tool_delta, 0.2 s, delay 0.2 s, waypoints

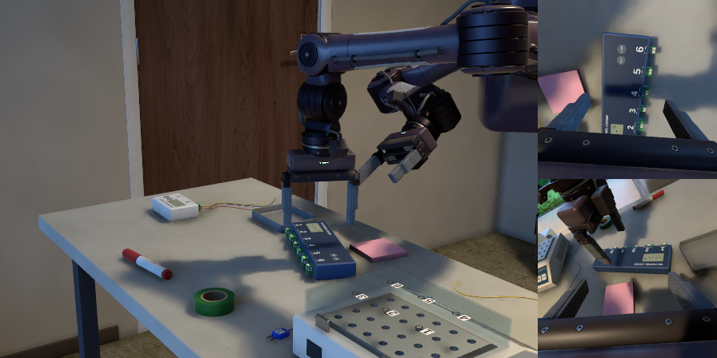R 202 352 1284, -67 50 -55, -46 30 84, 110. L 87 395 1168, -1 100 0, -99 -1 -16, 102. Camera 474, 0 27 96, 100 0 0

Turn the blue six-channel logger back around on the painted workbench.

R499500501500500501500 L500500510500500500500
